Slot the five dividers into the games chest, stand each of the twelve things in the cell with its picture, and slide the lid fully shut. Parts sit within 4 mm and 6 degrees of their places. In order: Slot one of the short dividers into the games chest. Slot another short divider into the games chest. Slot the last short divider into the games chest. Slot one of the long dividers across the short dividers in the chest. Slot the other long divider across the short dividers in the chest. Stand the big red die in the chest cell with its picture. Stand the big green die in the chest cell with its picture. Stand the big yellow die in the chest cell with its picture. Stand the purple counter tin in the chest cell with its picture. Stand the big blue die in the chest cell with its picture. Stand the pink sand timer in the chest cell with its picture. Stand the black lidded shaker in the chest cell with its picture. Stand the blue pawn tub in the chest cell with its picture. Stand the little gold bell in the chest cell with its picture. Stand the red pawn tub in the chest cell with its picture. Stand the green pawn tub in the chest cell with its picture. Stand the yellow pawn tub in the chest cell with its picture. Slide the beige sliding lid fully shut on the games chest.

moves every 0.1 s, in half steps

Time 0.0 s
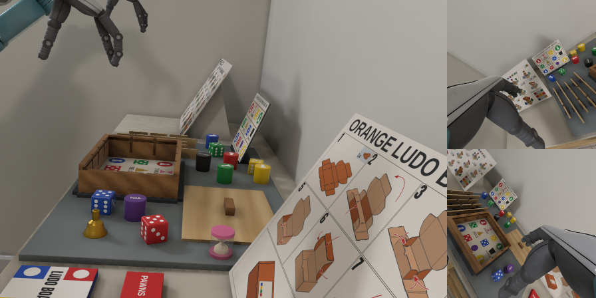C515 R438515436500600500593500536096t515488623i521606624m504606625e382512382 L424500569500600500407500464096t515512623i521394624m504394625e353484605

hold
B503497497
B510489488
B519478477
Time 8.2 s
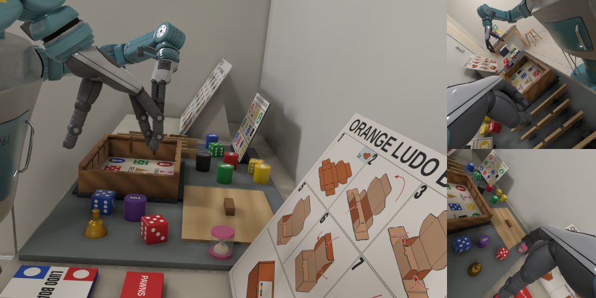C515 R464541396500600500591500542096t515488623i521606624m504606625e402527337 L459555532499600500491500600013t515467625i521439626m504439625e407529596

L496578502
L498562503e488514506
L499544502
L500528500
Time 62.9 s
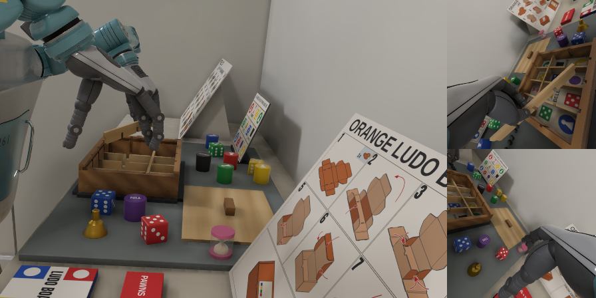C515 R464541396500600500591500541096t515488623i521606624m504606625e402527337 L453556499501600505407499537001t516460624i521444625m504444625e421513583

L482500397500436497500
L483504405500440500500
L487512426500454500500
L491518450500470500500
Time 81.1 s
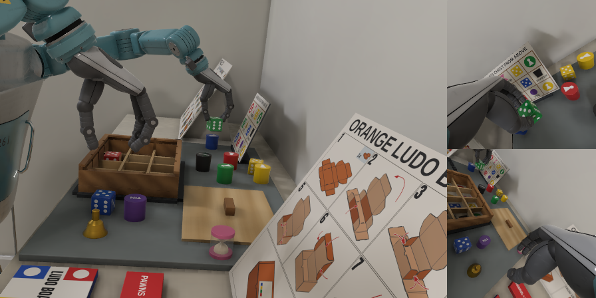C515 R465541397500600500591500542044t515518624i521576626m505577626e403528337 L498553534501600499407500464031t515476624i521430625m504430625e425513579

L426460439500514500500
L418484433500516500500
L416498428502516501500
L415500427502516501500e503482490
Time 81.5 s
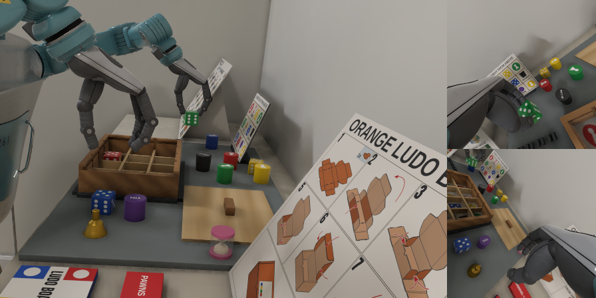C515 R464541397500600500591500542044t515518624i521576626m505577626e403528337 L481549520501600500403501474031t515476624i521430625m504430625e424509579

L413500426499516502500e508478483
L415502427499516502500e509478479
L418510430499516502500e514482476
L424520435500516503500
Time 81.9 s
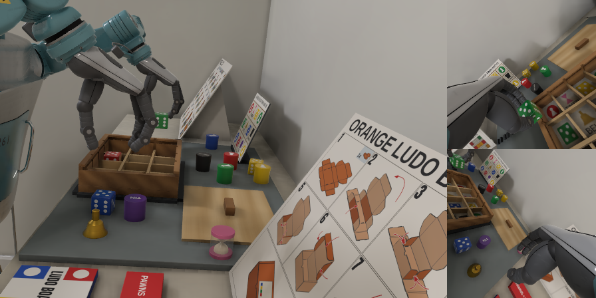C515 R464541397500600500591500542044t515518624i521576626m505577626e403528337 L463550505501600500401501486031t515476624i521430625m504430625e425505575

L440540450500512503500
L457558464499508502500
L477566481
L492560494
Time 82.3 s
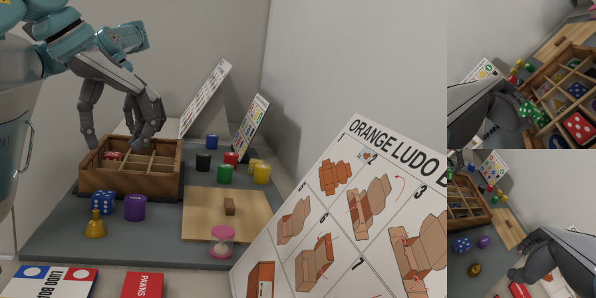C515 R464541397500600500591500542044t515518624i521576626m505577626e403528337 L456562499500600500400500491031t515476624i521430625m504430625e431508570

L500552500
L502544501e507518498
L500532500
L501520498500502500500
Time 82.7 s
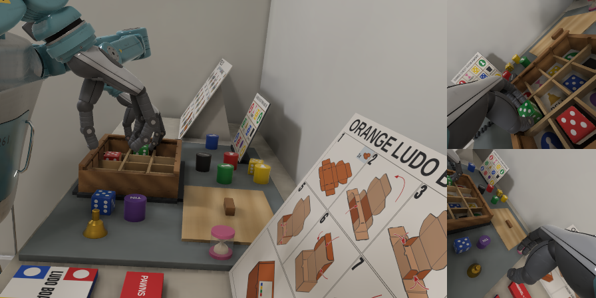C515 R464541397500600500591500542044t515518624i521576626m505577626e403528337 L456570499500600500400500491031t515476624i521430625m504430625e432512570

hold
hold
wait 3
L499502502t501491498i500506499m500503499
Lt500501500i500501500m500501500
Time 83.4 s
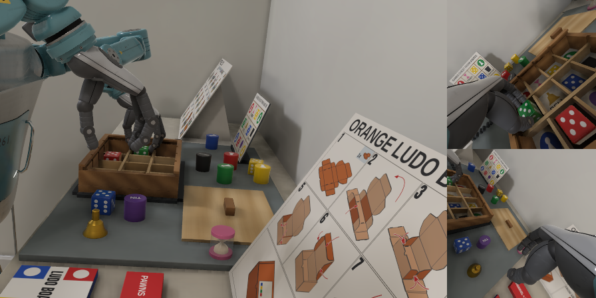C515 R464541397500600500591500542044t515518624i521576626m505577626e403528337 L456571499500600500400500492031t515476624i521430625m504430625e433513570

Li500499500m500499500
Lt500501500i500498500m500498500
Lt500501500i500497500m500497500
L500496500t500502500i500497500m500497500
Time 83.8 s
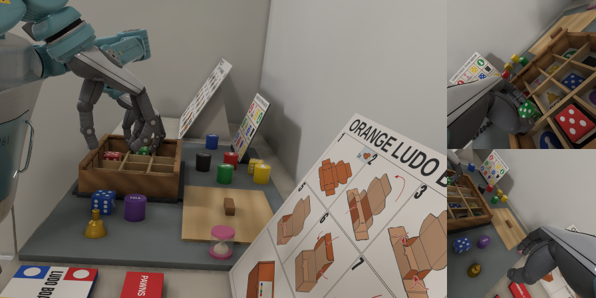C515 R464541397500600500591500542044t515518624i521576626m505577626e403528337 L456571499500600500400500492036t515478624i522428626m504428625e433513570

L500476500500502500500t500508500i500492500m500492500
L507456501t500511500i500490500m500490500
L540454504500504500500
L578466508500508500500
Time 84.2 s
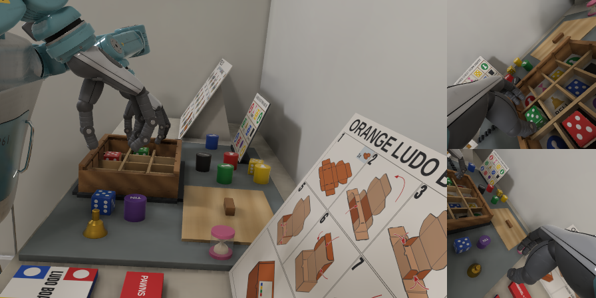C515 R464541397500600500591500542044t515518624i521576626m505577626e403528337 L459564499500600500400500493055t515488624i522418626m504418625e431510571

L601482511500510500500e497508508
L611494511501512498500e504510498
L615498512501512498500e510512490
L617500511498512499500e516516482
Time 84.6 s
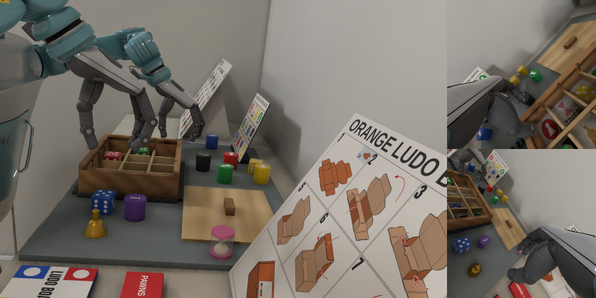C515 R464541397500600500591500542044t515518624i521576626m505577626e403528337 L481562501500600501400500501058t515490624i522417626m504417625e432512571

L617500511498512499500
L617502511500512497500
L617500511501512498500
L617500511501512498500
